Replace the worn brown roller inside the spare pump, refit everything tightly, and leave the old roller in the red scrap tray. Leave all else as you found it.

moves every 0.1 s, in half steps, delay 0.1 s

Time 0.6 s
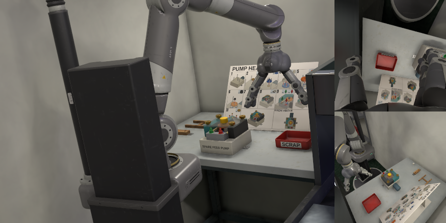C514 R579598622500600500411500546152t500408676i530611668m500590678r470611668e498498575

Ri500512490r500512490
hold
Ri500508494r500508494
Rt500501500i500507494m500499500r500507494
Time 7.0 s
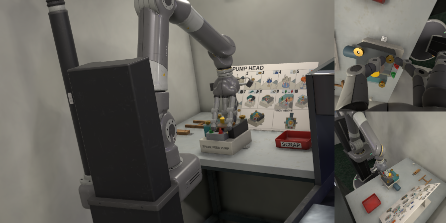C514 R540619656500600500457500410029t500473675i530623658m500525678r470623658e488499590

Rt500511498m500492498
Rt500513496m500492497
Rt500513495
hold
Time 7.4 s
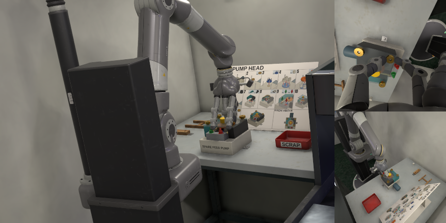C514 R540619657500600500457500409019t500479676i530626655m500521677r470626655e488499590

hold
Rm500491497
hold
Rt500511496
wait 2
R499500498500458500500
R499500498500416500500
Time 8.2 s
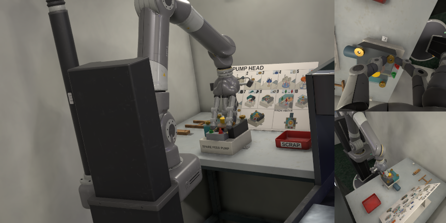C514 R540619657500600500470500405018t500479675i530626655m500521677r470626655e488499590

R500500498500404500500
R500500498500402500500
R500500498500402500500
R500500498500402500500e515500489
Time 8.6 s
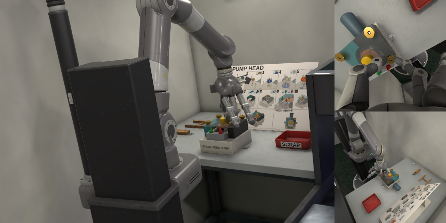C514 R540619657500600500543500410018t500480675i530626655m500521677r470626655e490499589

R500500498500402500500
R502500499500404500500
R502500499500404500500
R502500499500402500500
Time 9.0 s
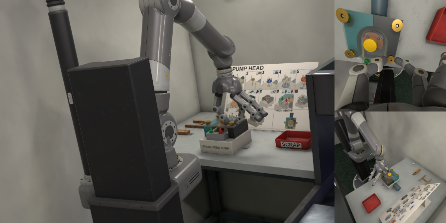C514 R540619657500600500593500464018t500480675i530626655m500521677r470626655e492499587

R504500499500402500500
R504500501500426500500
R504500501500466500500
hold
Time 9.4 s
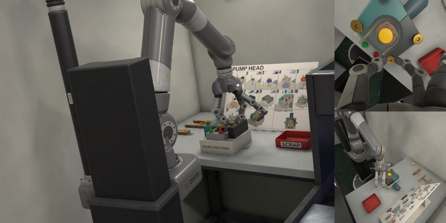C514 R540619657500600500599500517018t500480675i530626655m500521677r470626655e493499586

hold
R514498503t500508497m500493498
R522496501t500503499m500498499
R527498490t500500499m500502500
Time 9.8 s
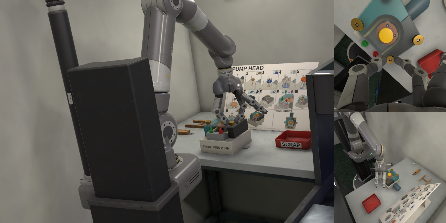C514 R541618657500600500598500517019t500476676i530626655m500519677r470626655e494499586

R530500476t500501499m500505501
R537500474t500502499m500506501
R543500485t500503498m500506500
R542500506t500500498i500499501m500503500r500499501
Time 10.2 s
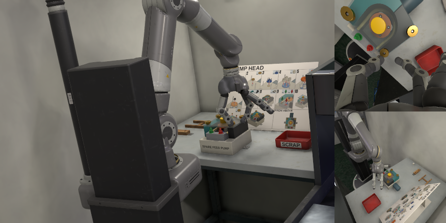C514 R548618652500600500598500517029t500472677i530626655m500524677r470626655e495500585

R536502523m500502501
R523502534t500498499m500501501
R507500541t500498500i500499501r500499501
R490500541
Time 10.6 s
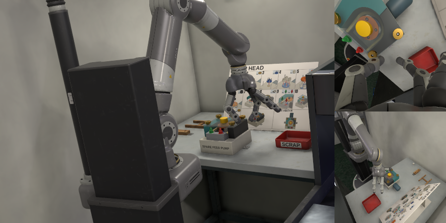C514 R553618660500600500599500517031t500472675i530625656m500527678r470625656e500502590

R475502535
R467500519t500497501
R460500505
R464500485t500496502
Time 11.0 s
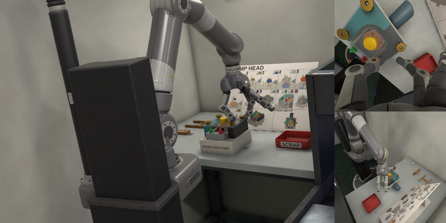C514 R546618663500600500599500517031t500472675i530625657m500527678r470625657e498502592

R474500471t500496502
R488500464t500496502
R501502461
R515502464
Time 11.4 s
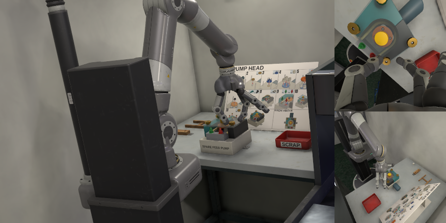C514 R543618657500600500599500517036t500467677i530625657m500527678r470625657e494500587

R524502467t500502500
R534500479t500504499
R540500497t500504499
R537500517t500505498
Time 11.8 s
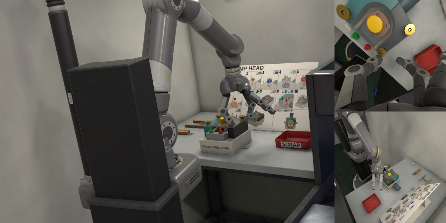C514 R549618652500600500599500517036t500467677i530625657m500527678r470625657e496500586

R527500531t500505498
R511500542t500505498
R493500546t500503499
R479500536
